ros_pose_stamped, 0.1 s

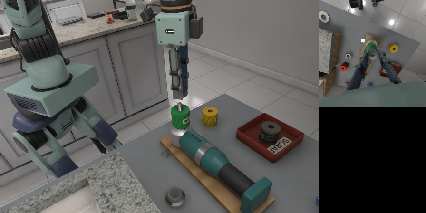R 557 -11 203, -1 0 -100, -8 100 0, 34. Base. Camera 742 -441 476, -42 71 -57, 89 44 -11
pose: {position: {x: 0.5565, y: -0.0105, z: 0.2032}, orientation: {x: 0.041, y: -0.999, z: -0.002, w: 0.004}}
gripper: {position: 0.0343}
base: {forward: 0.0000, left: 0.0000, turn_left: 0.000}

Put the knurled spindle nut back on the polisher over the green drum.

pose: {position: {x: 0.5547, y: -0.0159, z: 0.1932}, orientation: {x: 0.057, y: -0.998, z: -0.003, w: 0.003}}
gripper: {position: 0.0000}
base: {forward: -0.0001, left: -0.0002, turn_left: 0.000}
